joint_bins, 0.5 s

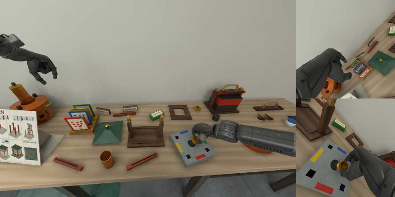R joints 90 47 -118 101 53 -32 49, 502 -180 87, 0 0 -100, 88 47 0, 17, tips 15 24 124, 15 68 125, 6 45 62, -10 42 56, -22 41 51. L joints 167 78 -145 85 100 -74 2, 434 537 430, 0 0 -100, -100 0 0, 24, tips 15 -20 125, 15 -73 125, 6 -43 74, -10 -40 66, -22 -39 60. Torso joints 354. Base. Camera 80 19 660, 78 16 -61, 20 -98 0

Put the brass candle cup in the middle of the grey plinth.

128 124 128 131 122 125 136 5 128 128 128 128 128 128 128 128 128 128 128 128 128 128 128 128 127 128 127 129 127 128 61 128 128 128 128 128 128 128 128 128 128 128 128 128 128 128 126 128 128 128
